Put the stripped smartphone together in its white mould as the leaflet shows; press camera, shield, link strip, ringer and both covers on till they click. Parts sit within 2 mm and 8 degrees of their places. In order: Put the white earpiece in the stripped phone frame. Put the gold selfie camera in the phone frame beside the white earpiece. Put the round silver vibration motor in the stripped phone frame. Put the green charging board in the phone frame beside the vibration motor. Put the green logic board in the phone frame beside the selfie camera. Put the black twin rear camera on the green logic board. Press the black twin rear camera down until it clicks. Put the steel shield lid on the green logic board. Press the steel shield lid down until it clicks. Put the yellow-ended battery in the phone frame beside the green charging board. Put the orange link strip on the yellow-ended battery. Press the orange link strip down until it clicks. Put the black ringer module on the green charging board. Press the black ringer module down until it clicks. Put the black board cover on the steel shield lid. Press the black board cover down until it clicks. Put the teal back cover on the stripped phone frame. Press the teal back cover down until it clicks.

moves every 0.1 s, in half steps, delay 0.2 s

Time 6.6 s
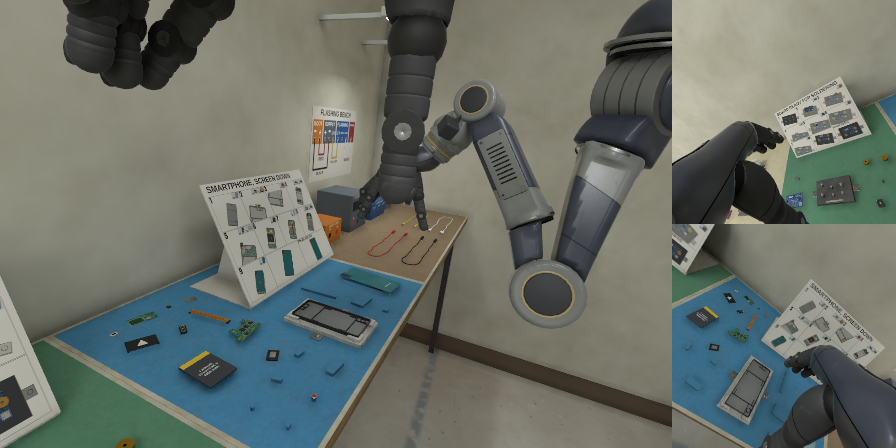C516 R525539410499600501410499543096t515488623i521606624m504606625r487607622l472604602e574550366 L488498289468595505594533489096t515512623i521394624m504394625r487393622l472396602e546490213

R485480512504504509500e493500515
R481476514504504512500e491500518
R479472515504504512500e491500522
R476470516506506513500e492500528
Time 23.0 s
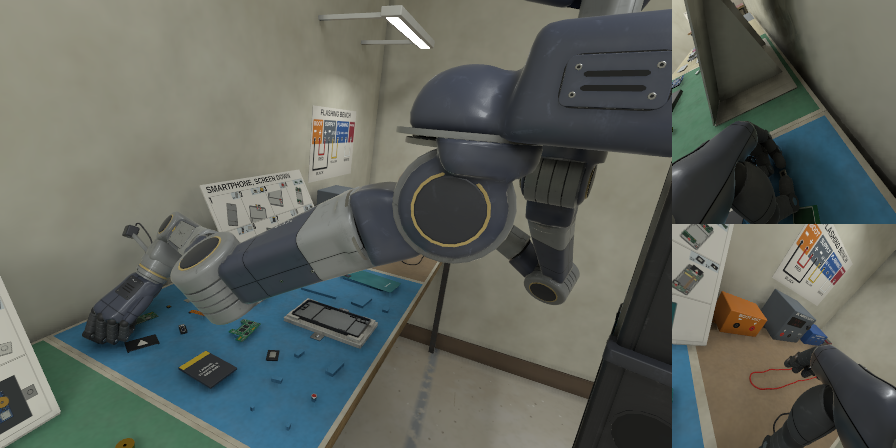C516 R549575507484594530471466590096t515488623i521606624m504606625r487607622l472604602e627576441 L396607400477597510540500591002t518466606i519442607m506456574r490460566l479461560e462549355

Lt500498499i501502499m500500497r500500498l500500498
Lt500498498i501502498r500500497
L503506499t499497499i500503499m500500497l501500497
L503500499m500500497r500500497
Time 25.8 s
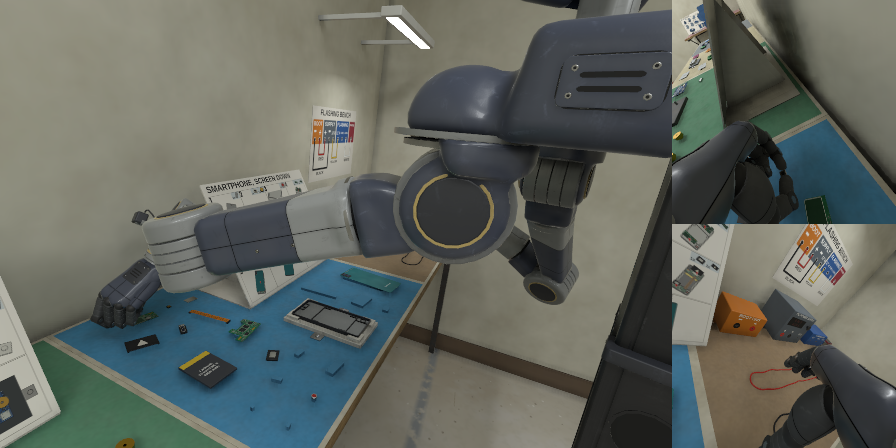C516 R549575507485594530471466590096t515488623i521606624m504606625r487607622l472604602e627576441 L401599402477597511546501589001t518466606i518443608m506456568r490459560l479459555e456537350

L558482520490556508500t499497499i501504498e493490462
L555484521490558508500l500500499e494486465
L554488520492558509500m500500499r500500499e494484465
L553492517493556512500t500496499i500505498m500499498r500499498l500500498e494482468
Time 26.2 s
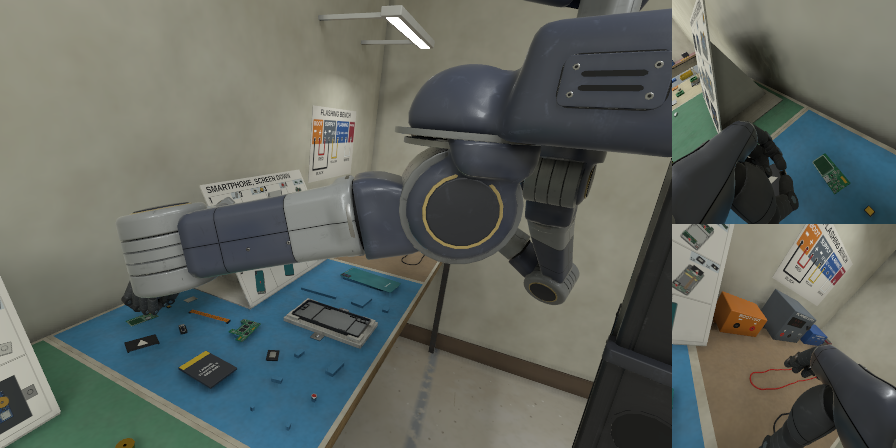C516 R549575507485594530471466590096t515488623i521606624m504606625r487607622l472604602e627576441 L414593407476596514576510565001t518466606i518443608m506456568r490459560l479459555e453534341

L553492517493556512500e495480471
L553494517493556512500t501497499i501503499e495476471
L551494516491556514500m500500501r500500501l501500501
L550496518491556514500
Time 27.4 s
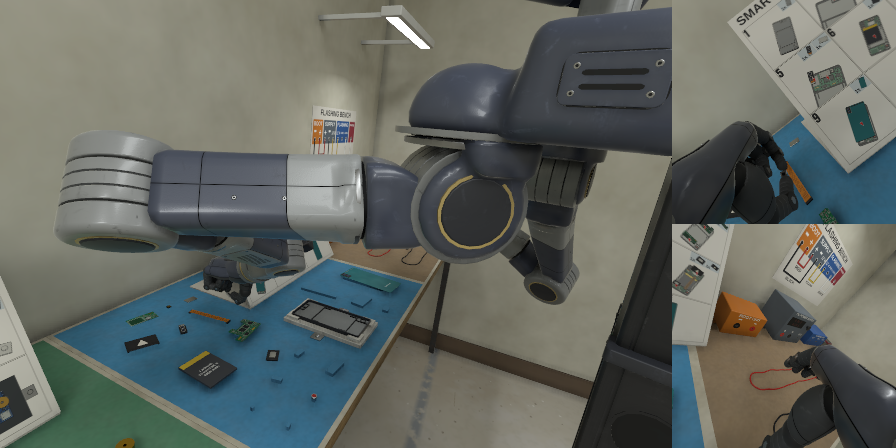C516 R549575507485594530471466590096t515488623i521606624m504606625r487607622l472604602e627576440 L447590420477594525574534441001t518466607i519444608m506456568r490459560l479459554e451516327

L548502518484556499500
L548502518483556496500e507434538
L547504520483556494500t500496497e512426555
L547504520482556491500t500495497i500504498m500499499r500500499
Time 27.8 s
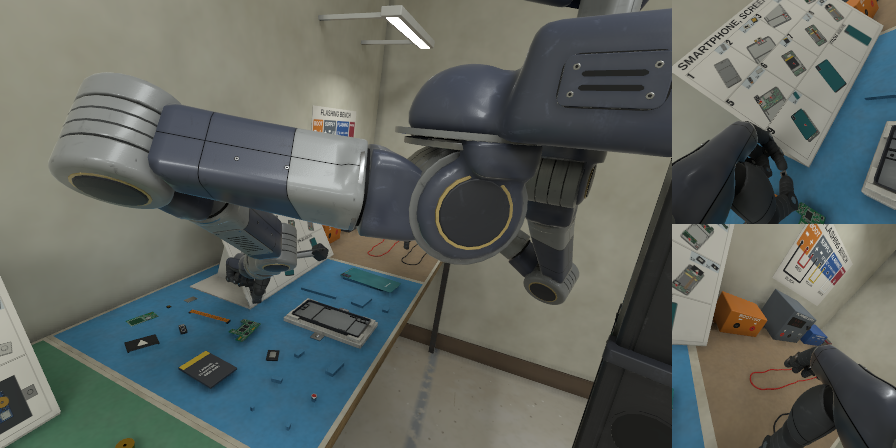C516 R549575507485594530471466590096t515488623i521606624m504606625r487607622l472604602e627576441 L458591424485596521541526412001t518466607i519444608m506456568r490459560l479459554e451505330

L548506521484556488500r500499498l500500499
L550508522484554485500m500499498
L550510522483552482500t501495498m500500498r500499498l500500499
L549512524483550478500e520500577
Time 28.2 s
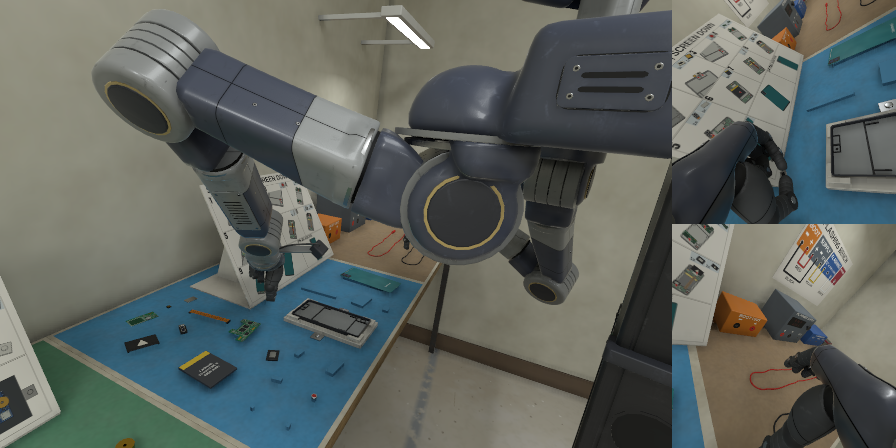C516 R549575507485594530471466590096t515488623i521606624m504606625r487607622l472604602e627576441 L469593428498599512501512401001t518466607i519444608m506456567r490458560l479459554e455490343

L548518521484544476500e507532559
L545524515485536479500t501496498i501504498e500548545
L537522512488522485500e497548531
L527520510494508491500t500496498m500500501e496536517
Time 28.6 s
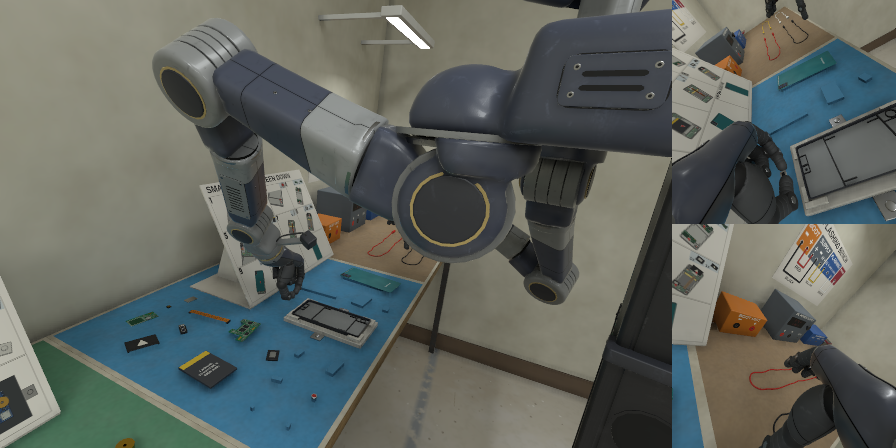C516 R549575507485594530471466590096t515488623i521606624m504606625r487607622l472604602e627576441 L480596433515599497465502406001t518466607i518444608m506456565r490458558l479459553e459489360

L514512504498502496500i500503498r500501501e497524508
Lm500500502l500500501e499508502
L501498498r500501502
hold
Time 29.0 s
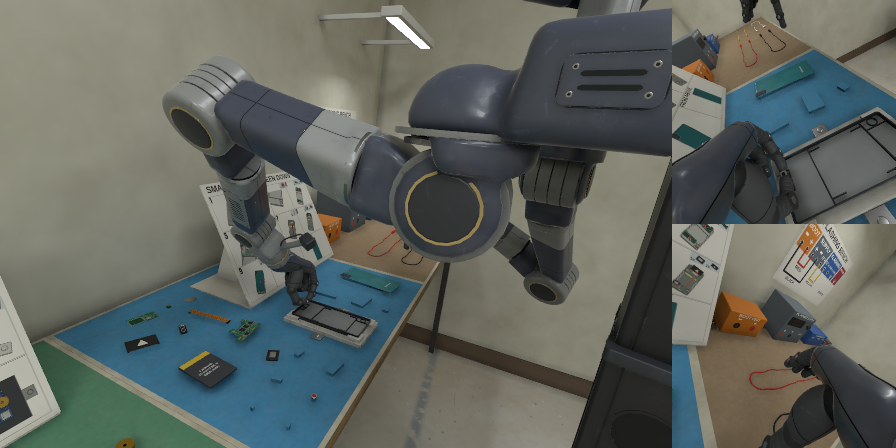C516 R549576507485594530471466590096t515488623i521606624m504606625r487607622l472604602e627576441 L487600435522597489455500410001t518466607i519444608m506456566r490458558l479459553e459497365

hold
L503502499500498500500
L503506499500496500500e494514494
L503506499500496500500
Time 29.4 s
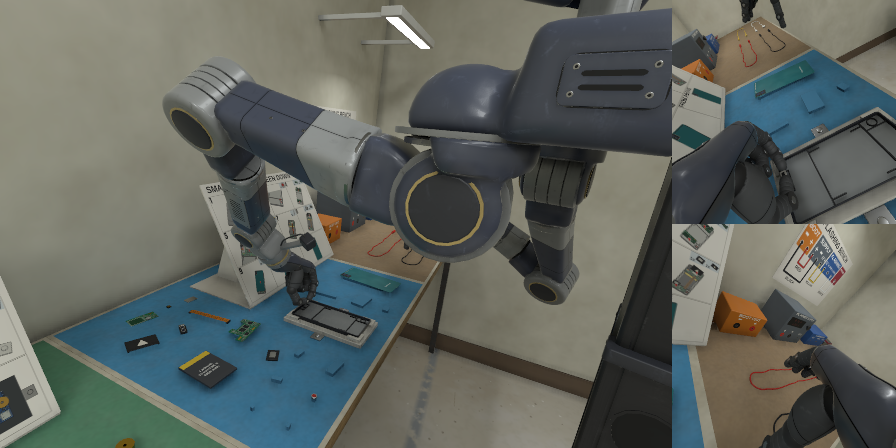C516 R549575507485594530471466590096t515488623i521606624m504606625r487607622l472604602e627576440 L487600436522597489456500410001t518466607i518443608m506456567r490459560l478459554e459497365

L501504498
L499502497
L499502497e494514494
hold
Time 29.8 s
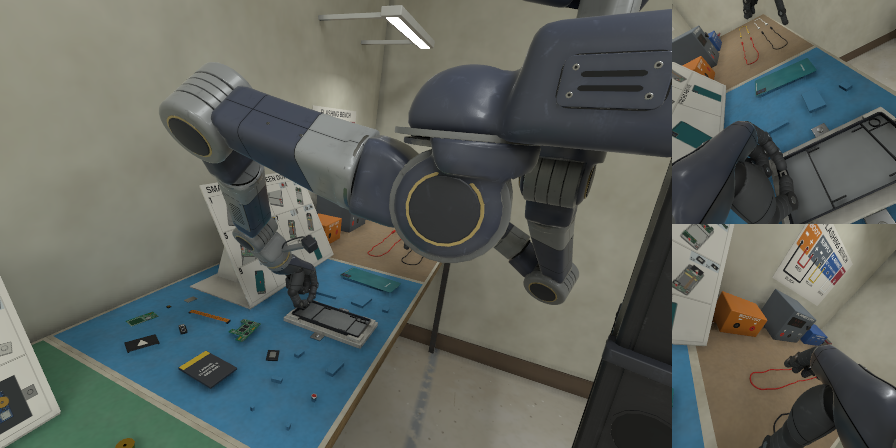C516 R549575507485594530471466590096t515488623i521606624m504606625r487607622l472604602e627576441 L487602436522597489458500409001t518466607i518443608m506456567r490459560l478459554e458499364

hold
hold
Lt500497499i500503499m500500501l500500501
Lt500499500i500501500l500500501
Lt500501500i500499500m500500499l500500499
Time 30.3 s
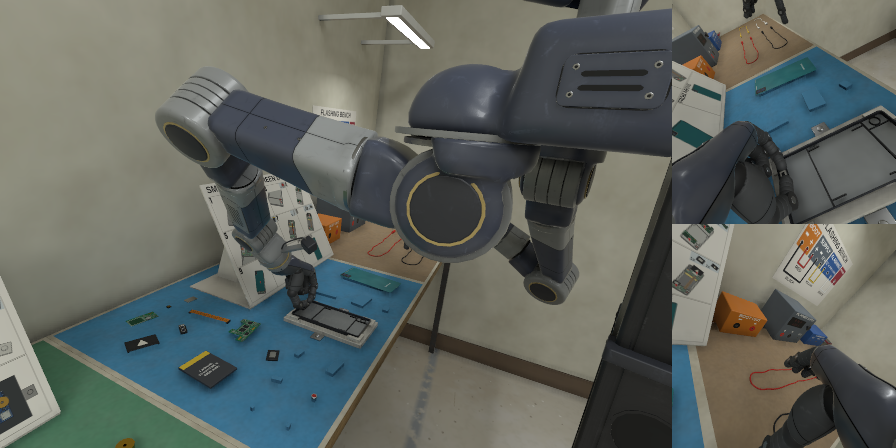C516 R549575507485594530471466590096t515488623i521606624m504606625r487607622l472604602e627576441 L487602436522597489458500409001t518466607i518443608m506456567r490459560l478459554e457500363

Lt500503500i500498500m500500499l500500499
Lt500504500i499496499
Lt500503500i499494500m500500502r500500502l500500502
Lt500501500m500502504r500501503
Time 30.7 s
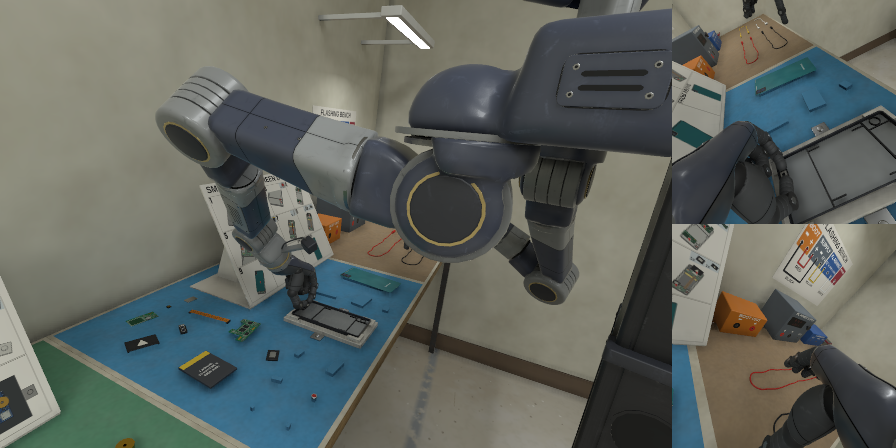C516 R549575507485594530471466590096t515488623i521606624m504606625r487607622l472604602e627576441 L487602436522597489458500409003t518467607i518443608m507456567r490459560l478459554e457500363

Li500498500m500500506r500502503
L501498498m500500505r500501503l500500502
L501494498
L499488497r500499502l501501503e496500491
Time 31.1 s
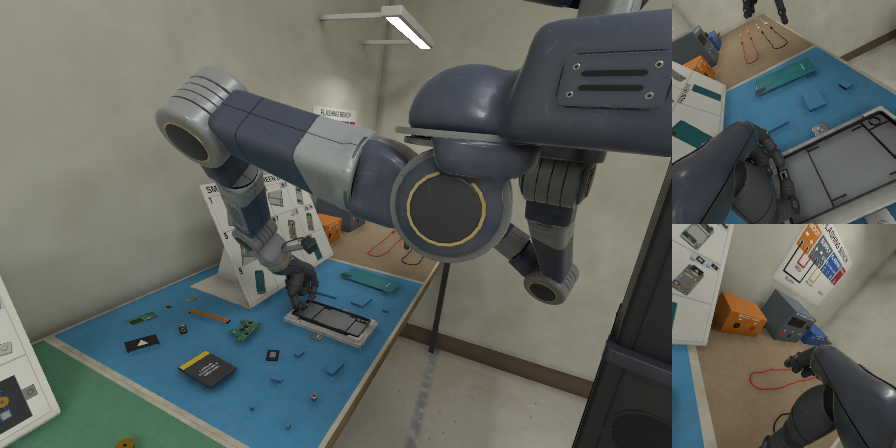C516 R549575507485594530471466590096t515488623i521606624m504606625r487607622l472604602e627576441 L487602436522597489458500409007t518469607i518437608m507457571r490460563l478459555e457500363

L496474491e494492480
L495466485m500500501
L496474488r500500501
Ll500501501
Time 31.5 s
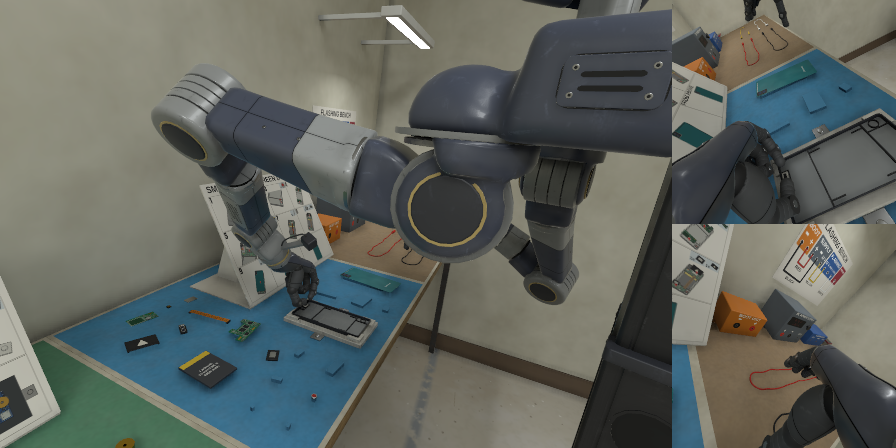C516 R549576507485594530471467590096t515488623i521606624m504606625r487607622l472604602e627576441 L487599435522597489458500409007t518469607i518437608m507457573r490460565l479460558e456499361

hold
hold
hold
L490492494505500503500
L477484488509498508500
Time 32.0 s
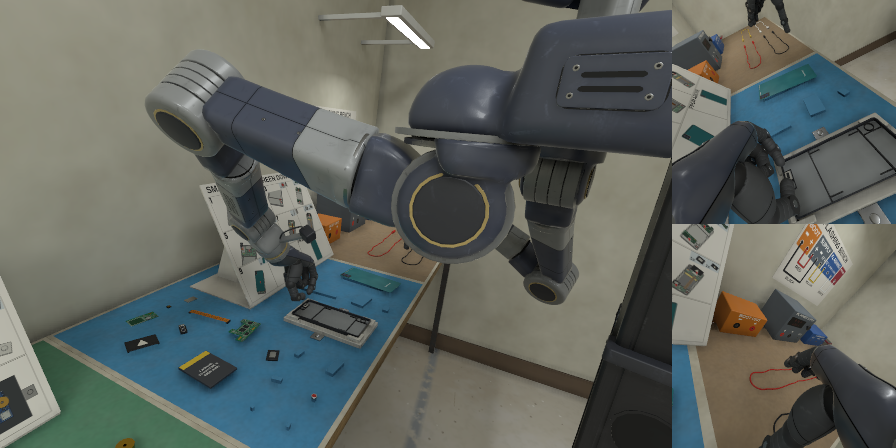C516 R549575507485594530471466590096t515488623i521606624m504606625r487607622l472604602e627576441 L486596434522597489458500409007t518469607i518437608m507457574r490460566l479461560e456496359

L463480479515492517500
L453480470524486525500
L441484463530480531500
L431488459531476534500
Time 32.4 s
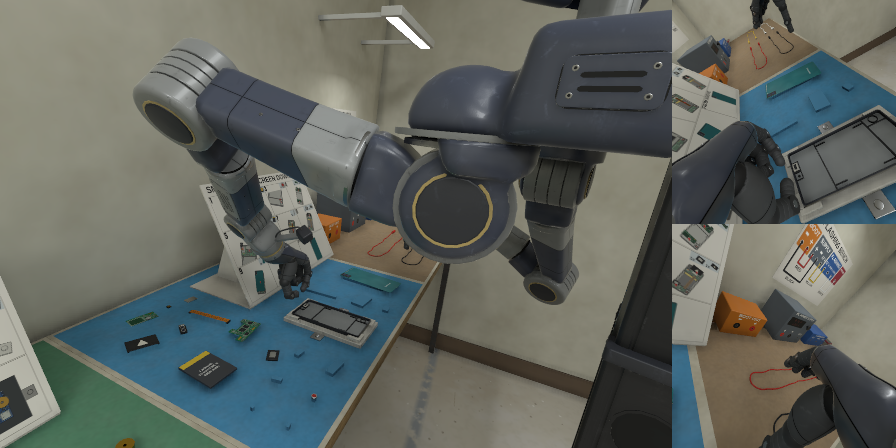C516 R549576507485594530471466590096t515488623i521606624m504606625r487607622l472604602e627576441 L481594432516599496460503408007t518469607i518437608m507457574r490460566l479461560e455494353

L421490460529472533500
L412494463526468526500
L402498471520466517500
L394502480510464506500
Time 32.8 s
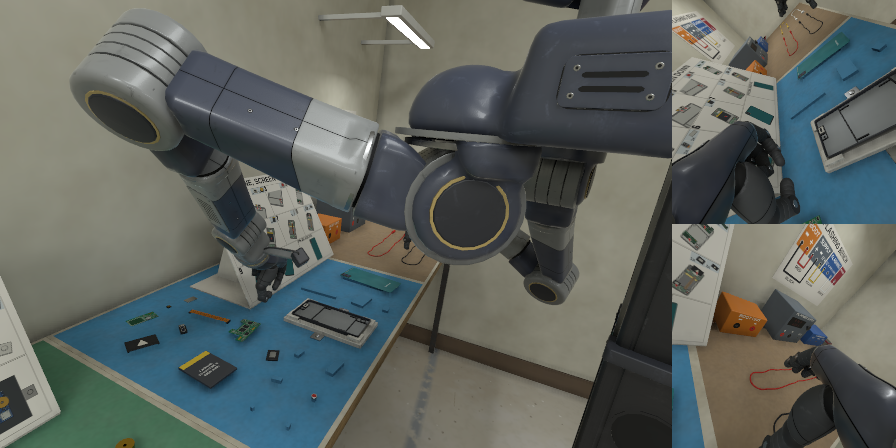C516 R549575507484594530471466590096t515488623i521606624m504606625r487607622l472604602e627576441 L465591425490598519475516405007t518469607i518437608m507457574r490460566l479461560e453494333

L389504491499464494500
L389508503491466485500
L392512514483468478500
L396516522481470474500
